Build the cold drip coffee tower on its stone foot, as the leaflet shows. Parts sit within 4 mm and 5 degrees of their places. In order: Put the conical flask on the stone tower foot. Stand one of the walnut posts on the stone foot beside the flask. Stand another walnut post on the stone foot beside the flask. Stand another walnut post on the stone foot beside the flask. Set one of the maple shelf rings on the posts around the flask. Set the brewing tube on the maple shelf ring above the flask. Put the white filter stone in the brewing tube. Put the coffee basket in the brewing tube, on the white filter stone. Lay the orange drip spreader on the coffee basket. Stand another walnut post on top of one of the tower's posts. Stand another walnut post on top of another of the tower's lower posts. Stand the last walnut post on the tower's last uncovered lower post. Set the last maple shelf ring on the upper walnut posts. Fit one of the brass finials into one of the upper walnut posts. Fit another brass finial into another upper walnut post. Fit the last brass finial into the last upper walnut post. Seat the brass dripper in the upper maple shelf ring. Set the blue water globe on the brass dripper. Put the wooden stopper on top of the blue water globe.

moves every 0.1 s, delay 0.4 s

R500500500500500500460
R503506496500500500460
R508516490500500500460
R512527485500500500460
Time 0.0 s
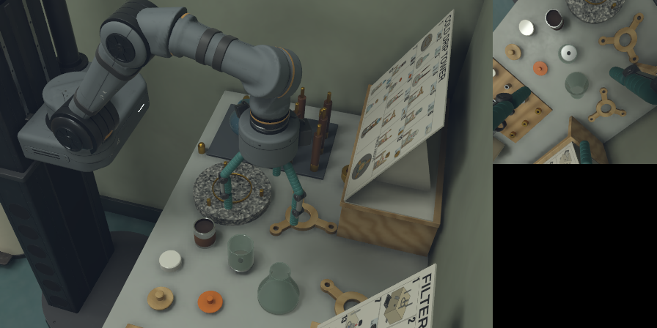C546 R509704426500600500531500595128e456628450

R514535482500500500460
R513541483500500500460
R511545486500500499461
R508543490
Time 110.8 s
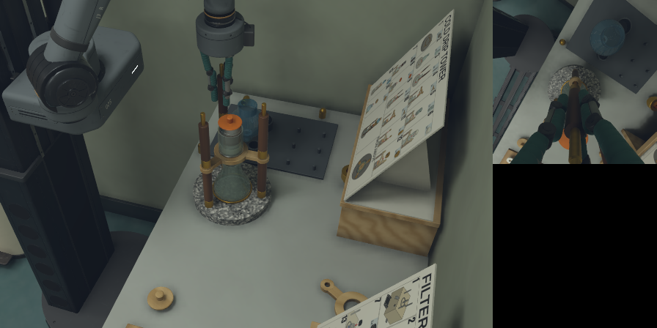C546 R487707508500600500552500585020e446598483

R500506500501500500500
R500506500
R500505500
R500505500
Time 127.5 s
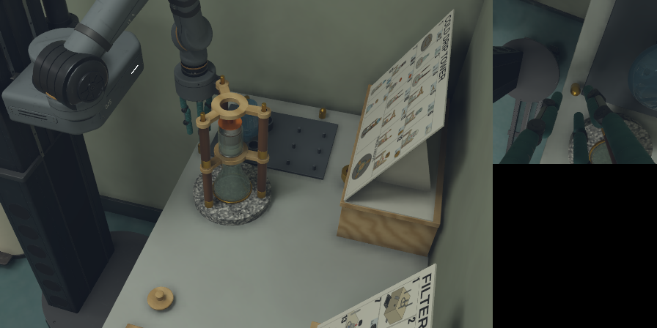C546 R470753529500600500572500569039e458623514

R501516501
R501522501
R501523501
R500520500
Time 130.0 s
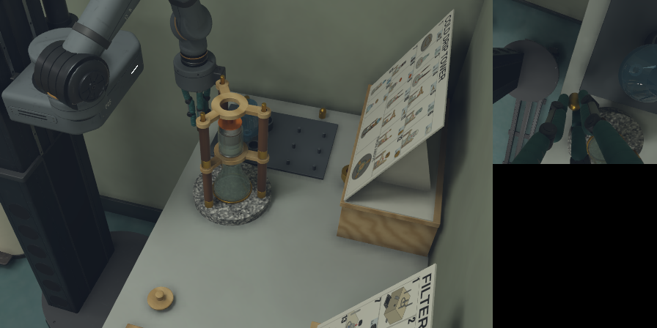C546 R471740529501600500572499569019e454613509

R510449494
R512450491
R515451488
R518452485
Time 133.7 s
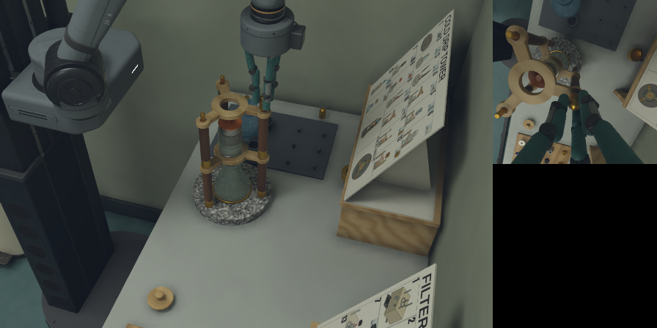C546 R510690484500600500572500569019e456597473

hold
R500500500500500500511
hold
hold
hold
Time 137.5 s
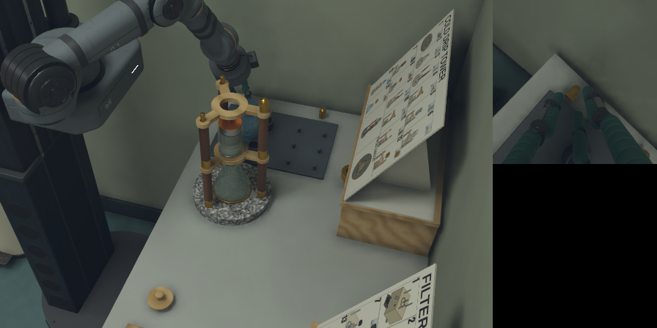C546 R498756575518586548529449581035e456649513

R503513507
R504518510500501500500
R505518511
R504515509
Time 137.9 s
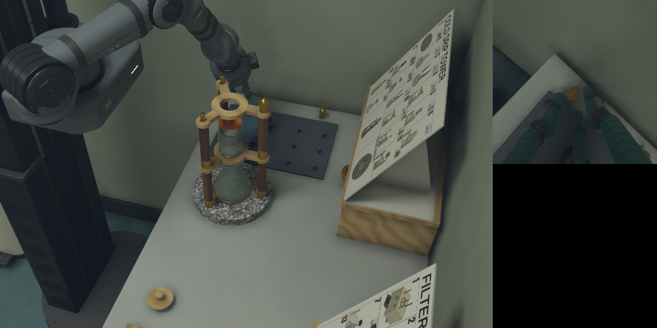C546 R498757576518586548530449580035e457650513

R503511506
R501505503
R500501501
hold
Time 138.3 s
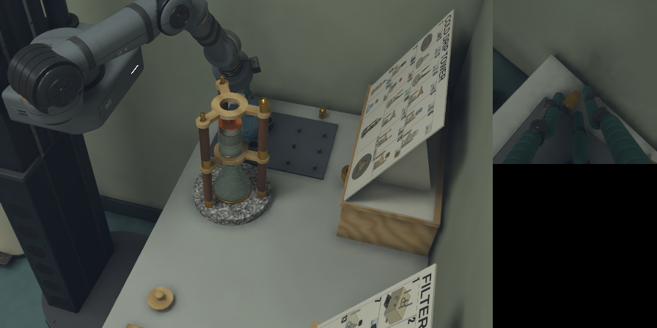C546 R500764580518586548530449580035e460657516

hold
R500500500500500500481
R500499500
hold
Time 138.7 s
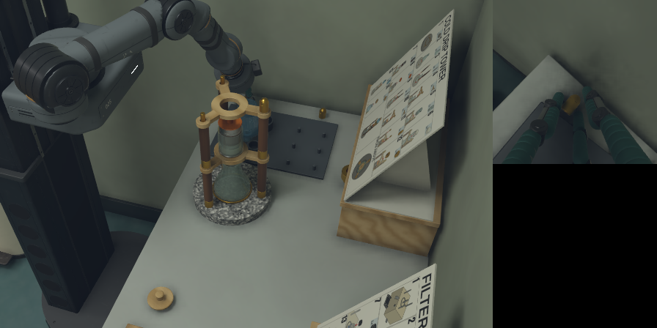C546 R500766581518586548530449580035e460659517

hold
hold
R500498499
R498490494
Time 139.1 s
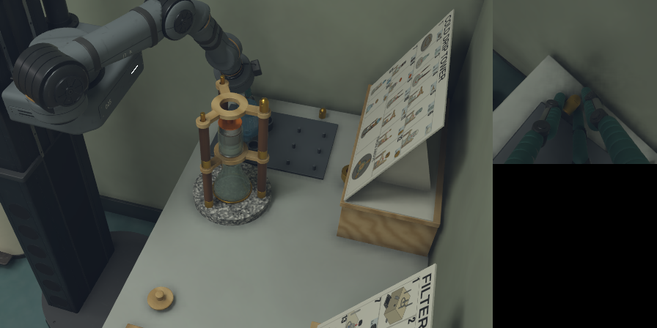C546 R500766581518586548530449580025e460658516

R497480489500498500500
R500478487499495500500
R506483487497491500500
R512489487496487500500e526481496
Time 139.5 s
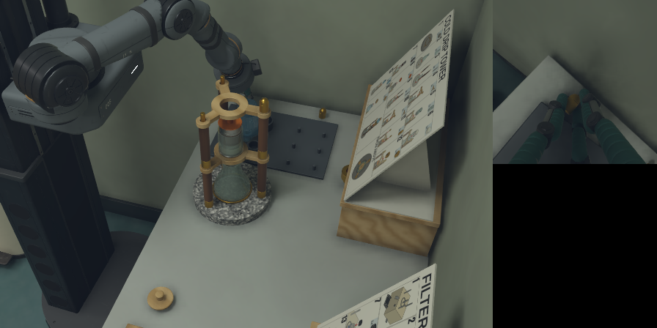C546 R500765580518586548530449580023e459657516

R516492488496484501500e532487496
R516493489497484501500
R516495490497484500500
R515497491498484500500
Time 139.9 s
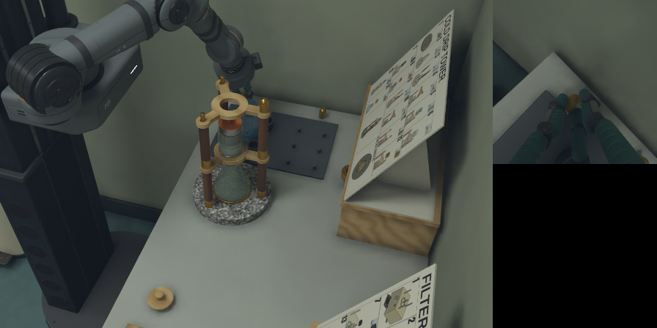C546 R501757575514587548522450584023e464648512

R515497491498484501500
R515498491499484501500
R515499492499484500500
R515499492500484500500
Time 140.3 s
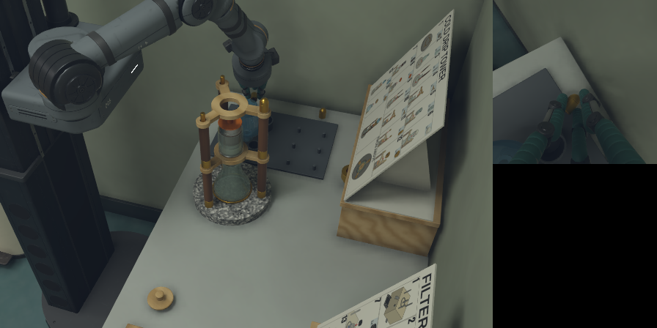C546 R508754570502589546501454589023e476646511

R515499493500484501500
R515500493501484501500
R516501493501484501500
R516502492502484501500
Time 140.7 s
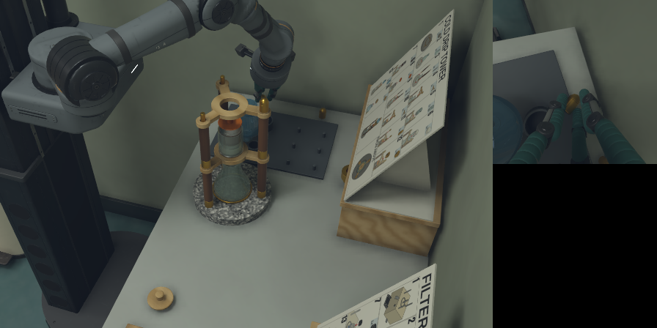C546 R514753566490590543479456587023e486649510

R517503492502484501500
R519505491502484501500
R519507492503485501500
R516511493503488501500
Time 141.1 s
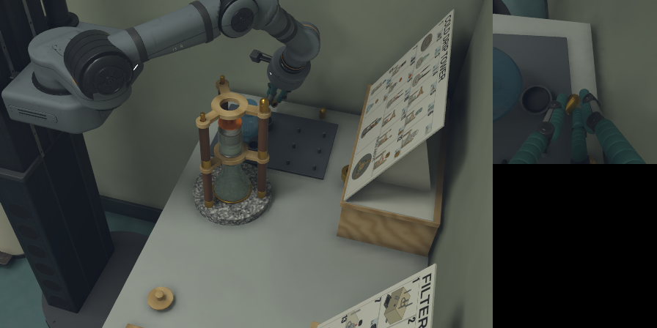C546 R521754563478589540460454579023e497655510

R511513495502491500500
R506512497501495500500
R502510499
hold
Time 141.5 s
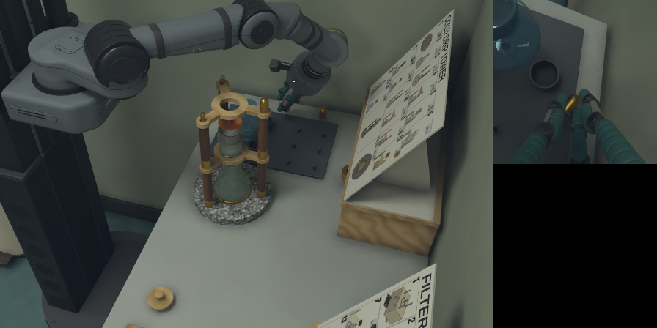C546 R529756559466586538444449565023e507664513

hold
hold
R500500500
hold
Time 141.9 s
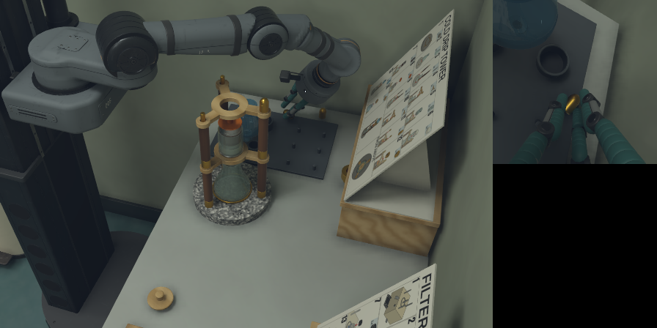C546 R531761558464586537440448561023e509669514

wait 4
R500503500
R500505500
R500506500
R500505500
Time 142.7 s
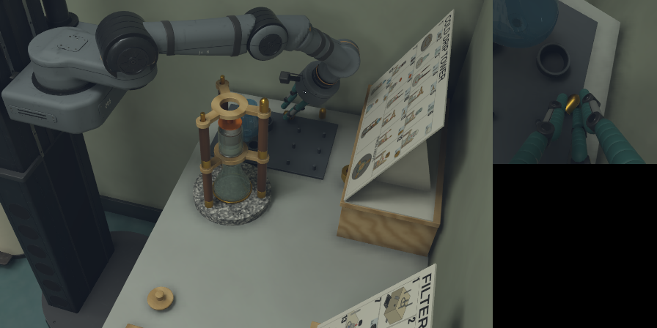C546 R531761558464586537440448561023e509669514

R500505500
R501504500
R500500500
hold
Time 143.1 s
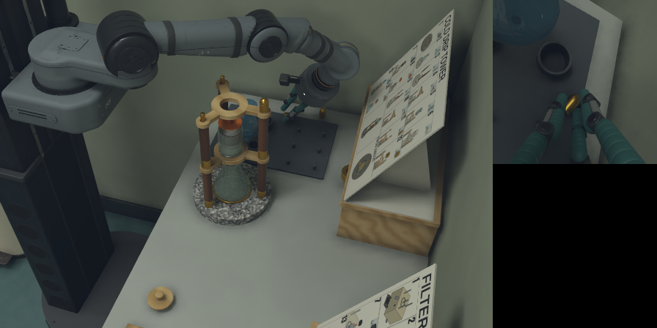C546 R531763558464586537440448561023e509671514

hold
hold
hold
hold
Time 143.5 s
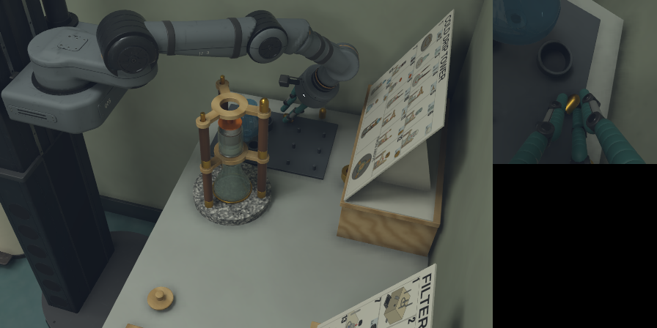C546 R531764558464586537440448561023e509671514

hold
hold
hold
R501500500500500500511
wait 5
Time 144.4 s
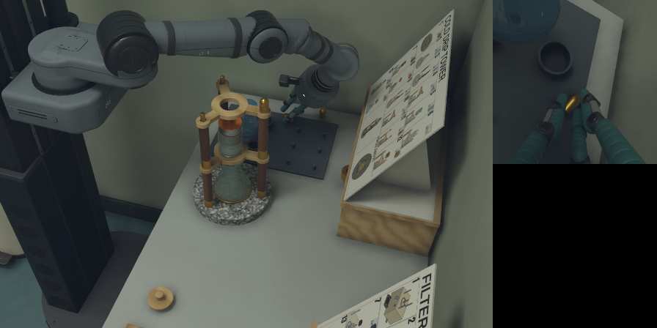C546 R531764558464586537440448561025e509671514

hold
hold
R505488495500500500507
R509478490499500499500
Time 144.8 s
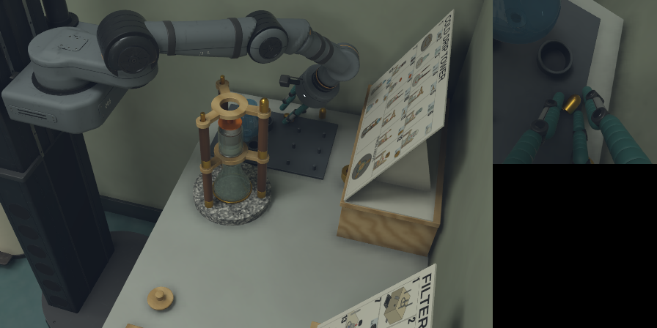C546 R531764558464586537440448561034e509671514

R508479490497500497500
R503486496495500495500
R500491501494500494500
R498493503493500493500
R496495503491500492500
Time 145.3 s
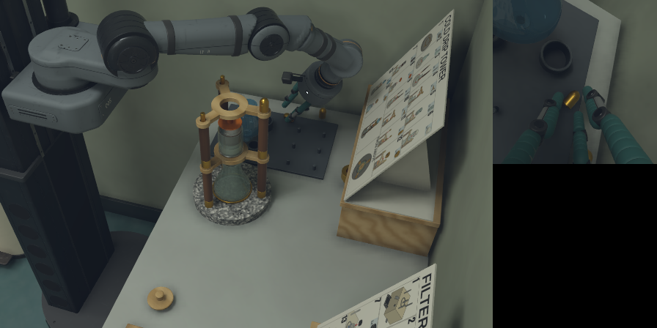C546 R534757555466587535439451562041e509665513

R495495504490500491500
R494496506489500490500
R494497507488500489500
R493499507489500489500
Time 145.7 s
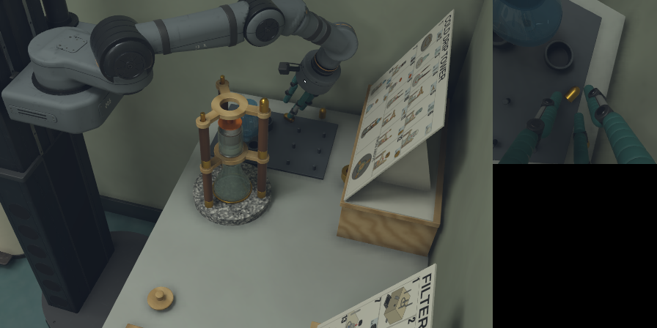C546 R533754556476594525434465567041e504657515

R493501507490500490500
R495503505492500492500
R497505505494499495500
R499507502496499497500
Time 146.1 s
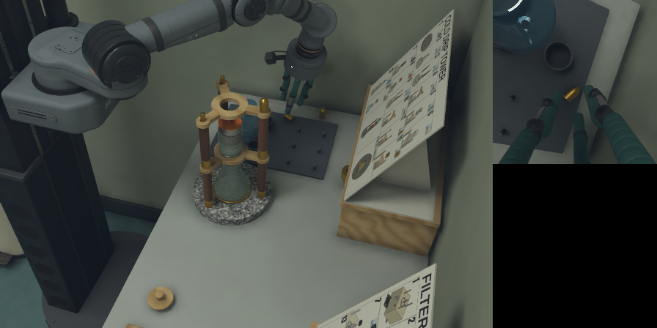C546 R531753559489599511431484571041e495649523

R499507501
R500504500
R500501500
hold
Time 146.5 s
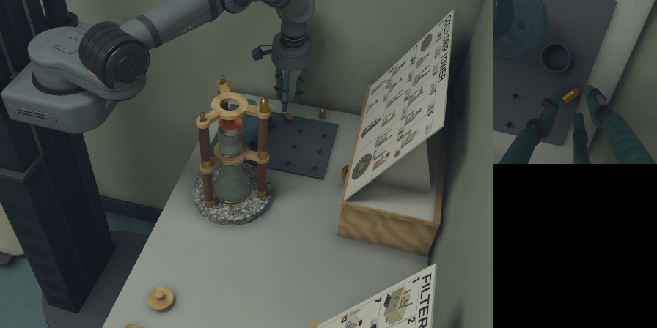C546 R529754561500600501430499571041e491649528

hold
R500511500500501500500e500512499
R501521500
R501524499
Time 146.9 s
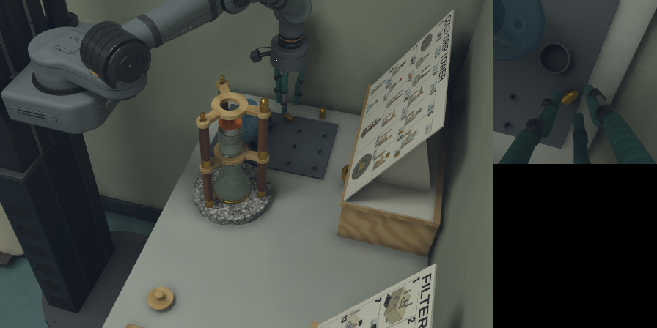C546 R529756561500600500430500571041e491650528

R501519500
R500510500
R499503500
hold
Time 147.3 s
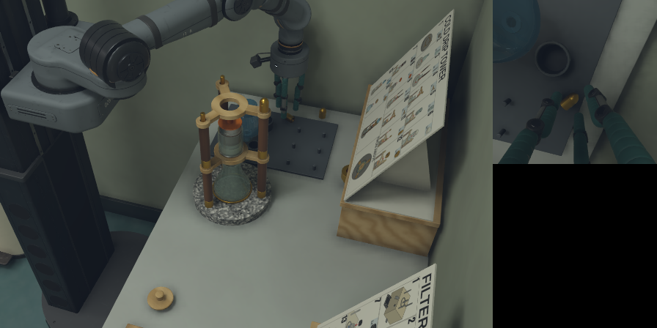C546 R529763561500600500430500572041e492656529

hold
R500499501500500500475
hold
hold
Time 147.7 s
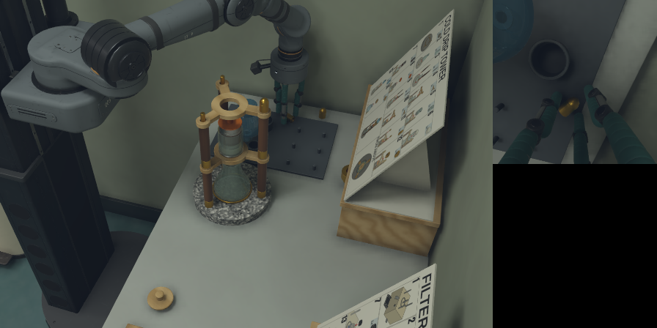C546 R529765561500600500430500572041e492658529

hold
hold
R500498500
R500486500
R499472499501500500500
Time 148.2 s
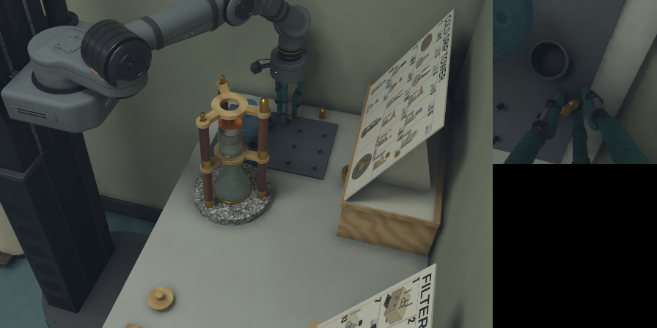C546 R529765561500600500430500572025e492658529

R498458498504501501500
R497453496507502502500
R498465496505502502500
R498482497
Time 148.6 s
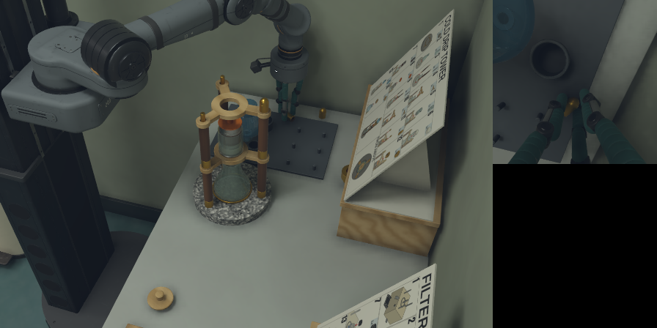C546 R529761561500600500430500572024e491653528

hold
R500499500
hold
R500499499
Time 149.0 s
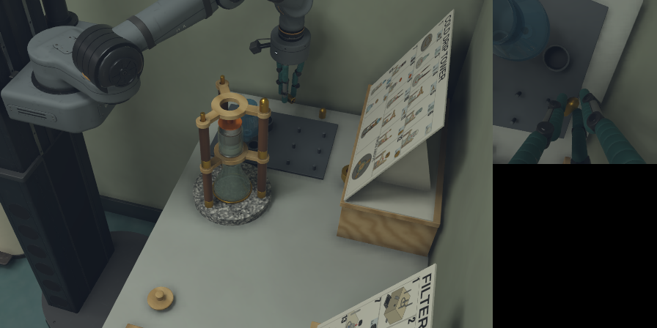C546 R528745559499600507432494573024e489642522

hold
hold
hold
hold
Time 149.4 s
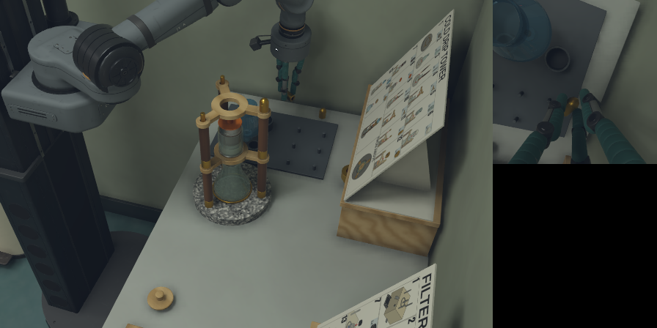C546 R528744559499600507432494573024e489642522

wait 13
R500485498503501501500
R498468495506502502500
R495455489510504503500e489473469
R492451484513505504500
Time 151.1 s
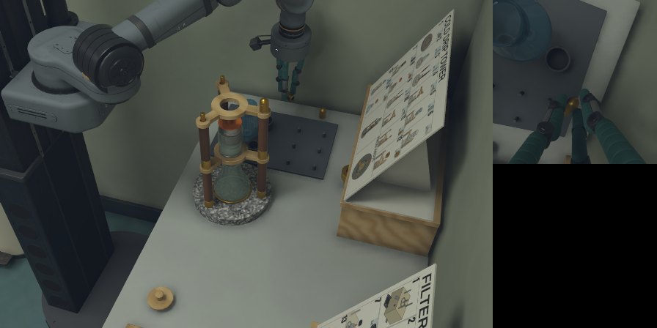C546 R528744559499600507432494573024e489642522

R489451478515506505500
R487453475516506506500
R484459473516505507500
R483463472516505507500
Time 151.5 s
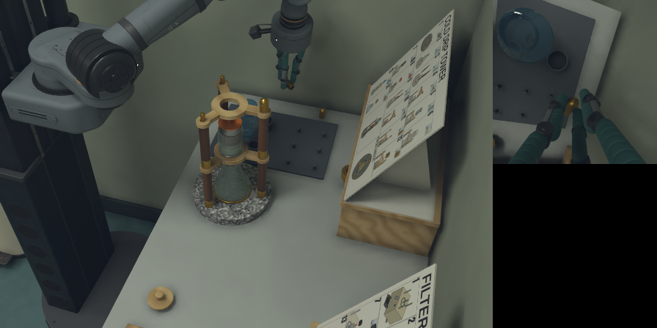C546 R526727555497598520436482575024e484631510

R483467471517506507500
R482469470517506508500
R482472470517505508500
R482474469517504508500
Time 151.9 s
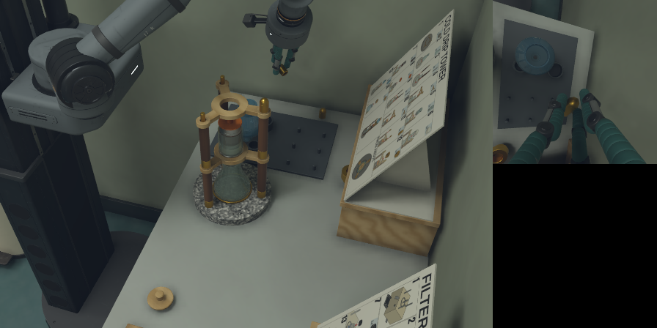C546 R520709544492590543445460573024e476620491

R482477468516504509500
R481478468516504509500
R481479467517504509500
R481480466517503509500
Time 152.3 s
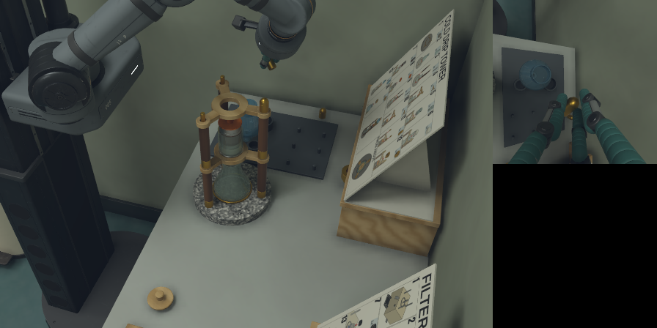C546 R512697531488575565456438565024e468615474

R480481465516503510500e494510468
R479482464516502510500
R477483462517502510500
R477485459517502510500
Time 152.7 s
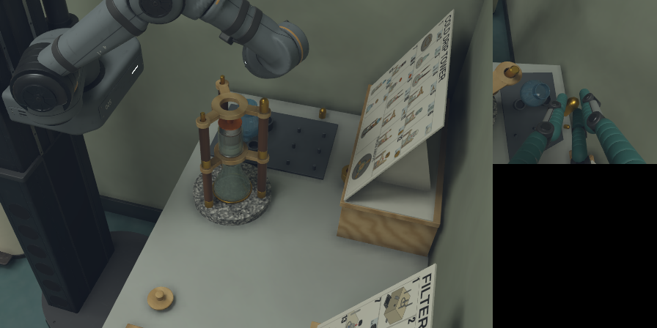C546 R503686515485553583470417547024e464616460

R475487456516501510500
R474488454516500510500
R473492453515500510500
R474499454513500509500
